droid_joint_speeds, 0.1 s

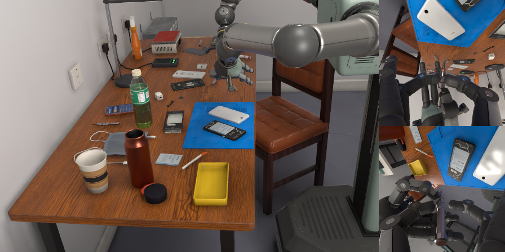R joints 114 46 -117 121 -29 19 -77, 471 -12 194, 1 70 -71, -33 -67 -66, 22, tips 0 -21 129, 23 103 129, 0 19 131, -23 103 129. L joints 105 46 -108 120 -34 16 -9, 471 -1 185, 1 -71 -71, 100 0 1, 5, tips 0 13 129, 23 -82 144, 0 -10 131, -23 -87 141. Torso joints 629. Base. Camera 506 1360 770, 8 -87 -49, -100 -4 -8

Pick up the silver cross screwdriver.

[0.00, 0.00, 0.00, 0.00, 0.00, 0.00, 0.00, 0.84, 0.000, 0.013, 0.002, 0.000, 0.000, 0.000, 0.000, -0.012, -0.001, 0.000, 0.000, 0.000, 0.00, 0.00, 0.00, 0.00, 0.00, 0.00, 0.00, 1.00, 0.000, 0.000, 0.000, 0.000, 0.000, 0.000, 0.000, 0.000, 0.000, 0.000, 0.000, 0.000, 0.000, 0.000, 0.000, 0.00]
